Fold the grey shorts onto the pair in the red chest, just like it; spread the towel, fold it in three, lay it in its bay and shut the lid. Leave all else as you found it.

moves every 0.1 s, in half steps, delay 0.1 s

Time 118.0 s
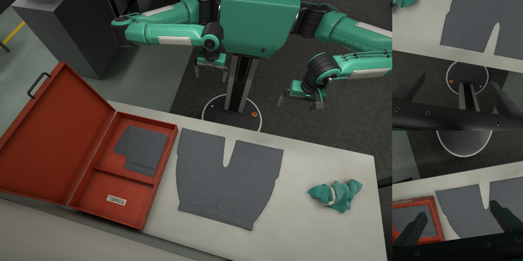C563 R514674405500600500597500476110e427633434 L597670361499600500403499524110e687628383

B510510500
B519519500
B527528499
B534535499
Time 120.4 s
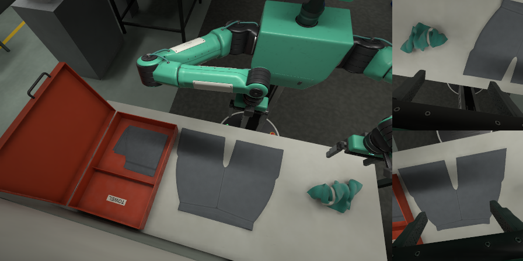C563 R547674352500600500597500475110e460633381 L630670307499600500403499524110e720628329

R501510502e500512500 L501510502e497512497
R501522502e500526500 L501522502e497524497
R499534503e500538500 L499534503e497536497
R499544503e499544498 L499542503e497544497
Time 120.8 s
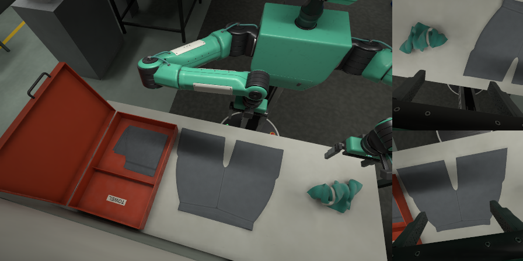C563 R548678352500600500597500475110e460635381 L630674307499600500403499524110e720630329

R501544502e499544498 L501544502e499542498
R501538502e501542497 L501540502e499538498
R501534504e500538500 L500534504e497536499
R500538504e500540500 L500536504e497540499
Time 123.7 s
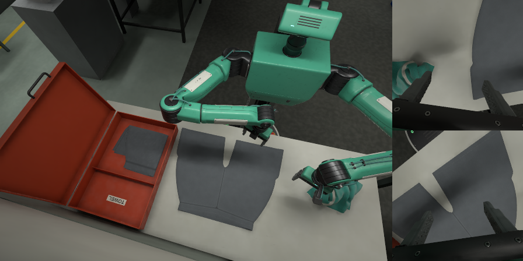C563 R569726351500600500575500434085e479672361 L611724292500600501425499566085e699672316

R552542501499532498496e546524463 L453546467500534500496
R552544501499534498500 L453546467498534501500
R554542500500534500496 L451544468498534501496
R555542502500534500500 L451544468498534501500
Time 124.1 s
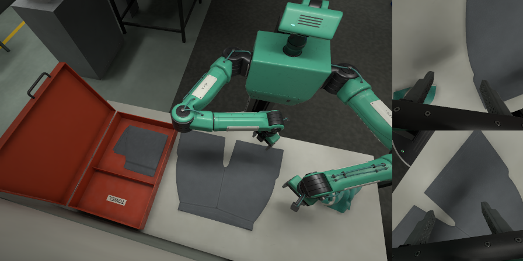C563 R579735351500600500558500419081e487676355 L602733285500600501442499581081e691675313

R554540500497534499496 L452544465498534501496
R552542501497534499500 L452544465498534501500
R552542501500534500496 L451544468498534501496
R555542502500534500500 L451544468498534501500
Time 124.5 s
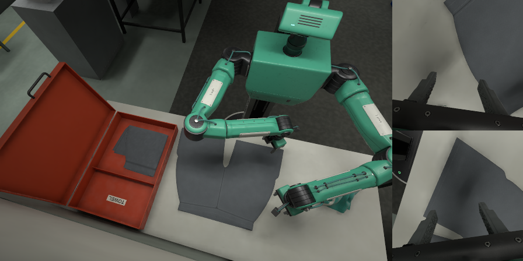C563 R591745351500600500535500406073e499682348 L591743277500600500465500594073e678681310

R555542502499534498495 L453544467500534500495
R552542501499532498500 L452544465500534500500
R551542499497532499496 L450544466498534501496
R552542501498534501500e555528487 L451546468498534501500
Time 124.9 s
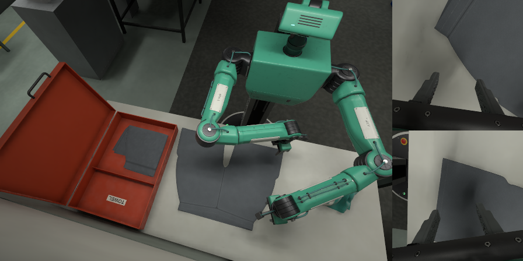C563 R605756350500600500506500400060e515692343 L579755268500600501494499600060e660689309

R553540503500534500496 L453544467498532501496e428524509
R546534501499528498500 L459536471498528501500
R537528501499524498496 L465528477498524501496
R529522502500518500500 L475522484498518501500
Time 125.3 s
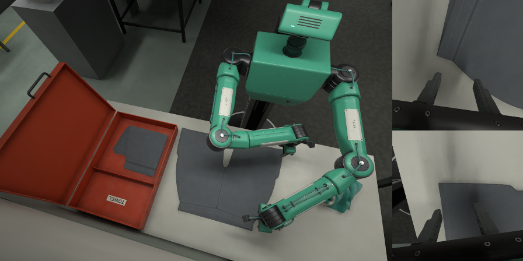C563 R614764350500600500485500401056e523696341 L571763262500600500515499599056e649693310

R520514501500512500500 L482514488498512501500
R510506503 L492506495
R503502503497502499500 L496500501500502500500
hold
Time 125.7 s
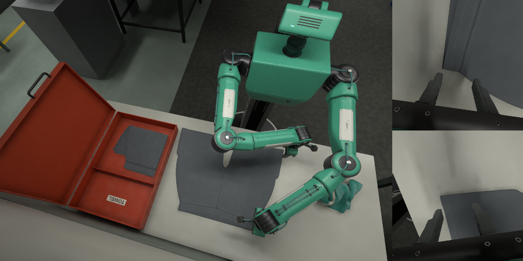C563 R619767350500600500475500403052e528700341 L566767259500600500525500597052e642696311

R499498503500500500500
hold
hold
hold
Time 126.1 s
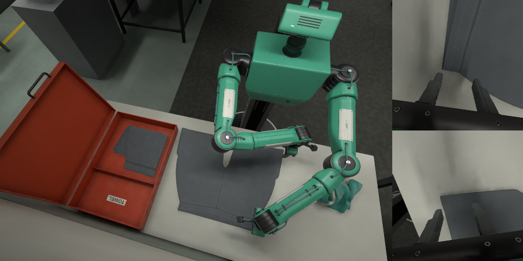C563 R619767350500600500475500403052e528700341 L566767259500600500525500597052e642696311

hold
R499496503 L501496504
hold
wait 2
R501504502 L499502503
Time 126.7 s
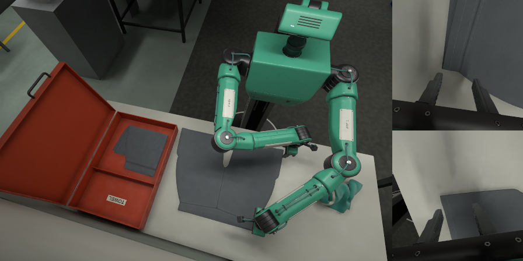C563 R619767350500600500475500403052e528699341 L566767259500600500525500597052e642695311

R501510502 L499508503
R499516503 L500516504
R499522503 L498522505
R499528503 L498528505
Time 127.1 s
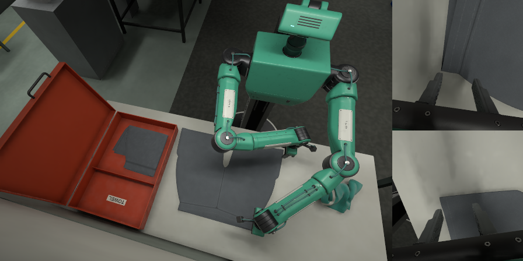C563 R619771350500600500475500403052e528701341 L566771259500600500525500597052e641698312

R499532503 L498532505
R501536502 L498534505
R500534500 L498532505498500501500
R499530503 L498528505
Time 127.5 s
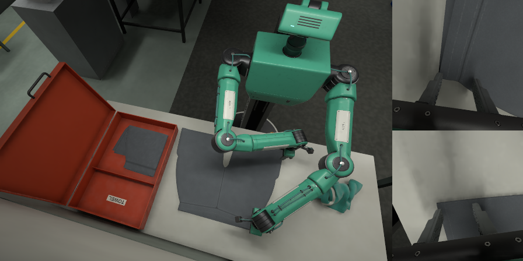C563 R619779350500600500475500403052e529706342 L566778259500600500525500597052e640702313

R499524503 L500522504
R500516500 L500516504
R500512500 L499512503e485504506
R499506503
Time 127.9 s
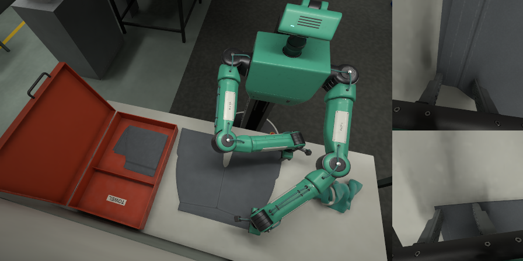C563 R619782350500600500475500403052e529708343 L565782260500600499525501597052e639704314

L500506504
hold
hold
R499506503499500498493 L501506504502500499493
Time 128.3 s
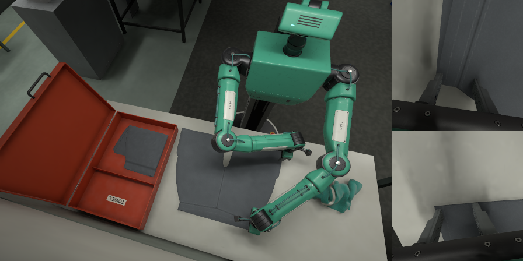C563 R619782350500600500475500403052e529708343 L565782260500600499525501597052e638703314

hold
R499506503500500500500
hold
R499506503500500500494 L501506504500500500494
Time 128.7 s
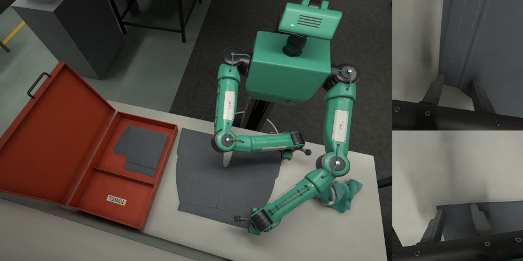C563 R619782350500600500475500403045e528708343 L565782260500600499525501597046e638703314

hold
R499506503500500500497 L501506504502500499497
hold
R499506503500500500495 L501506504502500499495
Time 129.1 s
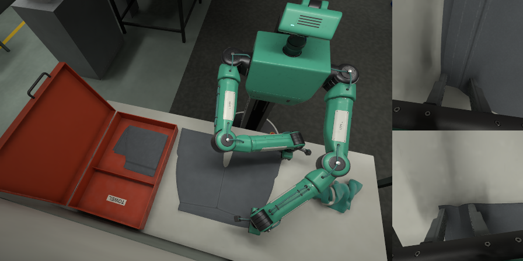C563 R619782350500600500475500403038e528708343 L565782260500600499525501597037e638703314

hold
hold
hold
R501506502500500500493 L501506504500500500493
hold
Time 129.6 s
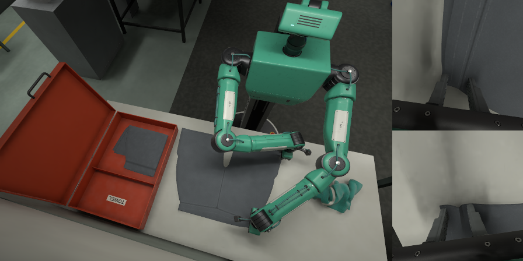C563 R619782350500600500475500403027e528708343 L565782260500600499525501597027e638703314

hold
hold
R499506503500500500493 L501506504502500499493
hold
hold
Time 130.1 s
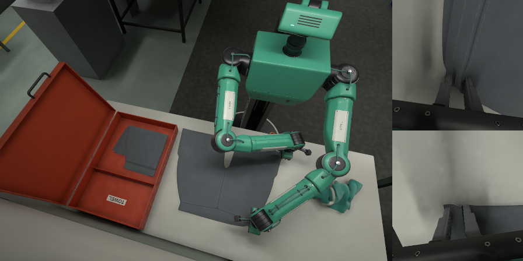C563 R619782350500600500475500403020e528708343 L565782260500600499525501597021e638703314

hold
R499506503500500500493 L501506502500500500492
hold
hold
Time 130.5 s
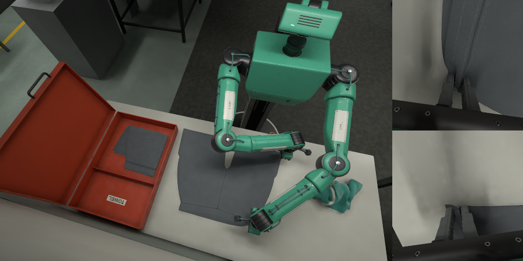C563 R619782350500600500475500403014e528708343 L565782260500600499525501597014e638704314

hold
R499506503500500500494 L501508502500500500494
hold
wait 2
R501506504500500500495 L503508501500500500495
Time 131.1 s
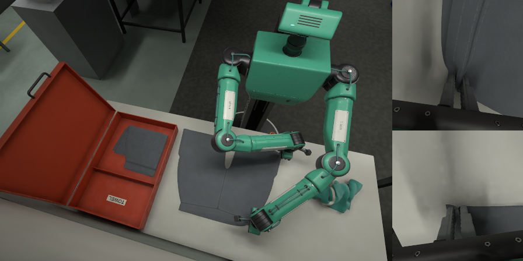C563 R619782350500600500475500403011e528708343 L565782260500600500525501597011e638704314

hold
hold
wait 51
R501498504 L500504500
R500490504 L500498500499500498500
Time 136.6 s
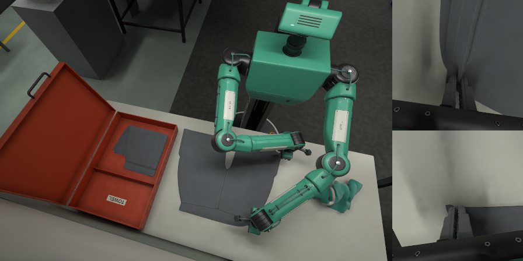C563 R619782350500600500475500403004e529708343 L565782260500600500525500597007e638704314

R500480506500502496500 L499492498
R498468507 L497486499499500498490
R494458507500500496500 L496476501497500497500
R490452508 L496470501497500497500
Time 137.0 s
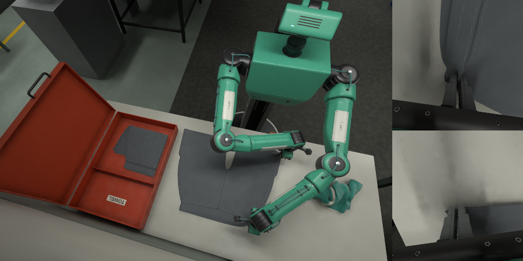C563 R618777350501600499474500403004e526705342 L565780260502600501525499597005e638702313

R488450509500500496500 L496470500497500497500
R487450510500500496500 L494472500497500497500
R483450511500500496500 L494472500499500496500
R481450512 L494472500499500496500
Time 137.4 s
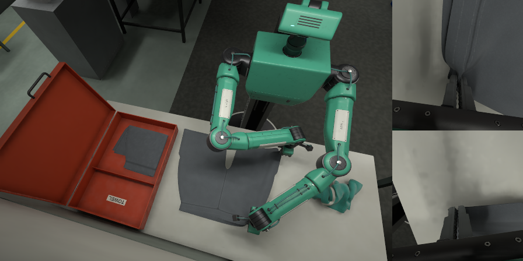C563 R615768350504600499475500403004e522700342 L564775260504600499525500597005e637700313

R478450511500502496500 L494472500497500497500
R478450511 L494472500497500497500
R475450512500500496500 L492472501495502498500
R473450513500500494500 L492474501490502497500
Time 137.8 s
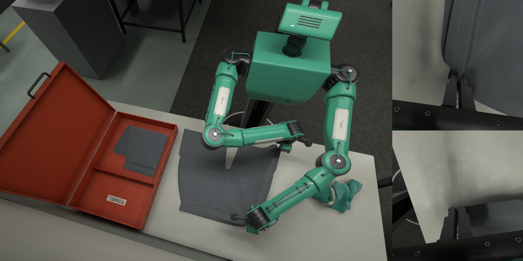C563 R610758352507600498474500403004e515695343 L563770261507600499525500597005e635697313

R466450513500500494500 L491474499490500497500
R463450515500500496500 L491474499490500497500e486480501
R457450517500500496500 L489474500490502497500
R453450518500500496500 L489474500489502498500
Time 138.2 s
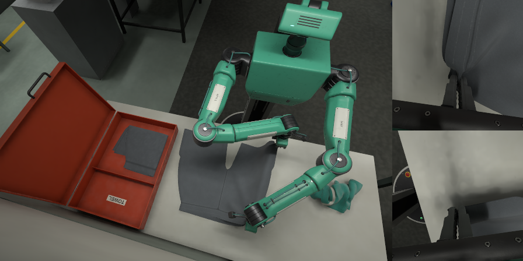C563 R602746354511599497474500403004e502688347 L561765261510599492526505596005e633692313

R449450518500500494500 L487476501489502498500
R447452519 L487476501490500497500
R452458519500500496500 L489478500492500497500
R460464518500500496500 L493482498492502497500
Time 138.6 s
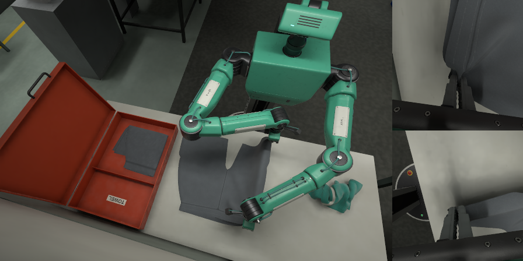C563 R590736356515599496474500403004e489684353 L557760261512598486527510596005e631689313

R469472514 L496488500493502498500
R478480511 L497490499494500500500
R490488508502500499500
L501496497
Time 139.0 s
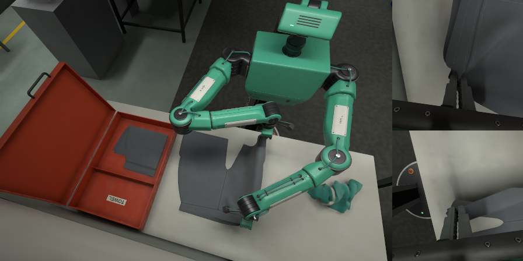C563 R584731358517598495474500403004e483682357 L556758261514598483527513595005e630688314

hold
hold
hold
B500499500
B500493500
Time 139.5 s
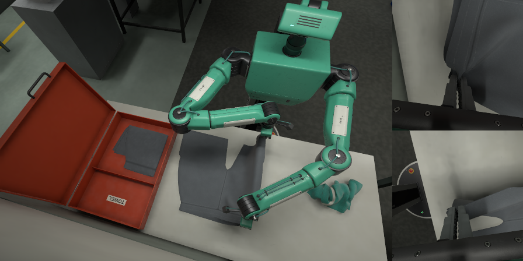C563 R584731358517598495474500403004e482682358 L556758261514598483527513595005e630688314

B500482500
B500470500
B499459500
B499449500
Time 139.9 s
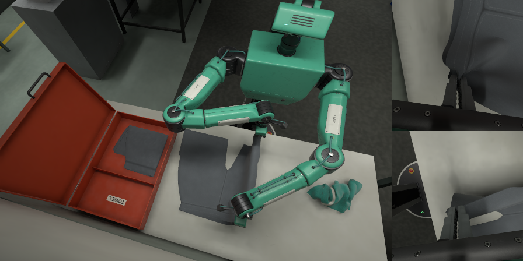C563 R575731360517598495474500403004e475682359 L548758263513598483527513595005e623688315

B499443500
B499439500
B499436499
B500436499
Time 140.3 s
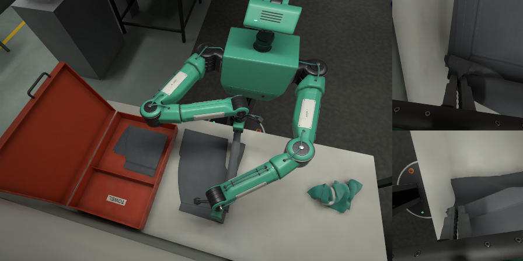C563 R550731367517598495474500403004e452682366 L522758270514598483527513595005e600688322

B500440500
B499445500
B499452500
B499462500
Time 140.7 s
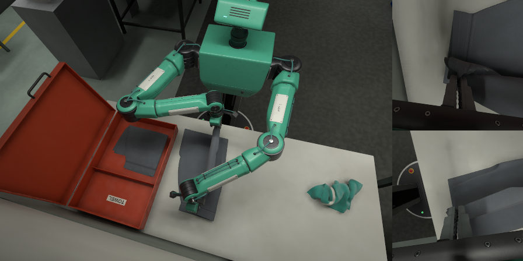C563 R522731374517598495474500403004e421682374 L494758278514598483527513595005e569688330

B500473499
B500485499
hold
hold
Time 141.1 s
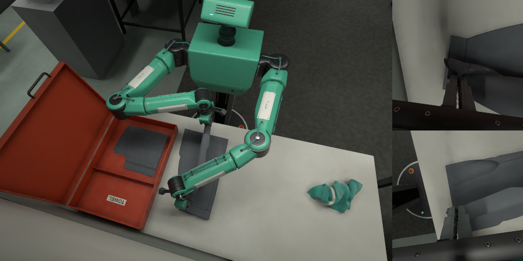C563 R514731376517598495474500404004e414682376 L487758280514598483527513595005e562688332

hold
hold
hold
hold
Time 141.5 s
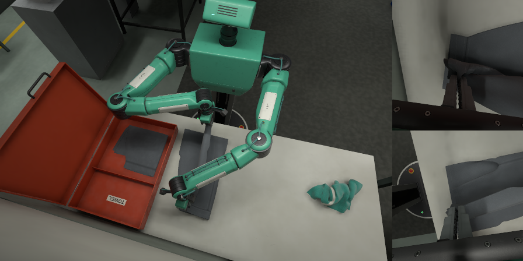C563 R515731376517598495474500404004e414682376 L487758280513598483527513595005e562688332

hold
hold
R503498501500500500500 L503498503500500500500
hold
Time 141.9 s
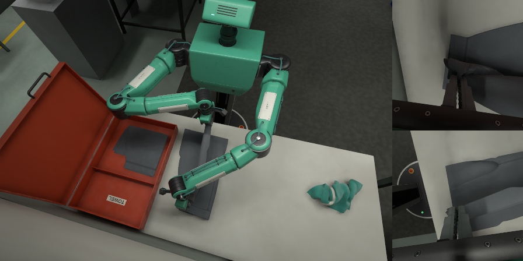C563 R515731376517598495474500404004e414682376 L487758280514598483527512595005e561688332

hold
R502498506
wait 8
R494502507 L498498501
R484508508 L496502500496502500500
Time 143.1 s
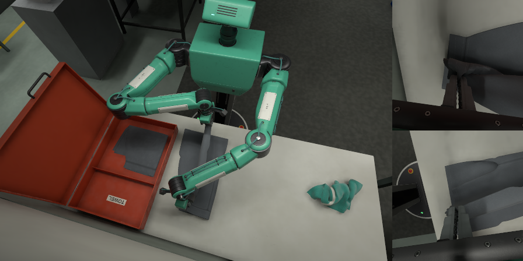C563 R515731376517598495474499404004e413682377 L487758280514598484527512595005e561688332

R473516513 L492506501493502498500
R465522516 L490508502492502497500
R457528517 L488510503490502497500
R451534517 L486514503490502497500
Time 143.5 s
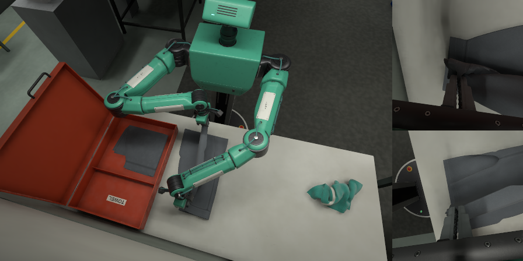C563 R509735377517598495474499404004e408685381 L485760280515597480528515595005e559689333

R451538517501498502500 L488516503490502495500
R453538518 L488514503490502495500
R457538517 L488514503488502496500
R459540516 L490514502488502496500
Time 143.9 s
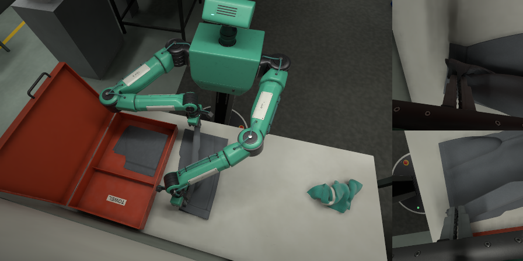C563 R497744380517598495474499403004e395692394 L482764281519594473530521593005e553691335

R461538515 L492514501490502495500
R465538514 L490514502490502495500
R468540512e477510541 L492516501490502495500
R468542512501500504500e480510536 L493516503492504495500
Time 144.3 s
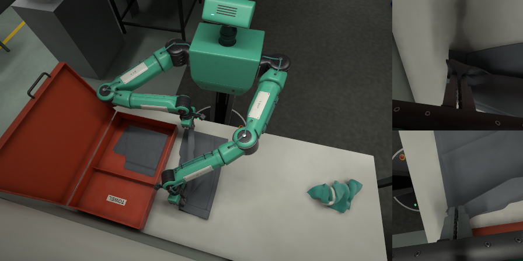C563 R488754382517598495474499403004e388695404 L479768282522592466532526591005e549694338

R470540512 L494514500492504497500
R472540511501500504500 L494514500492502497500
R474542510504500505500 L494516502492502495500
R477542511504500505500 L496516501492502495500
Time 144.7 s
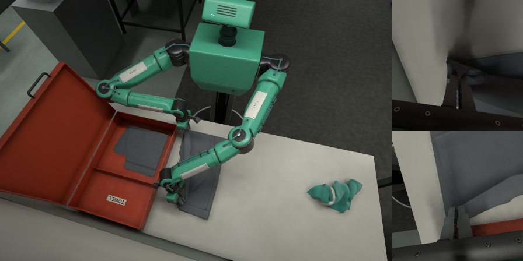C563 R482763384514599495475499403004e385699411 L477772282525589462535529589005e545696340

R478542511501500504500 L496514501492504497500
R480542510501500504500 L498514501490504497500
R484538508501500504500 L500512500492502497500
R488530509501500504500 L500510500494502496500
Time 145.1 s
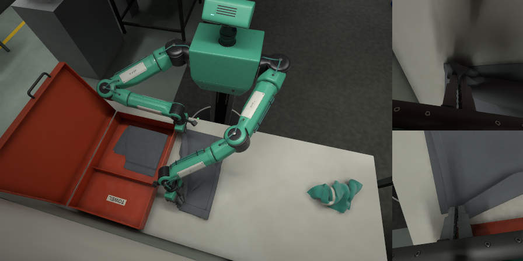C563 R477772385512599496475499403004e384702415 L476775283527586457537532587005e543698342

R494522507 L499508498495502498500
R496516506 L501504497495502498500
R500508506503500501500 L503500497
hold
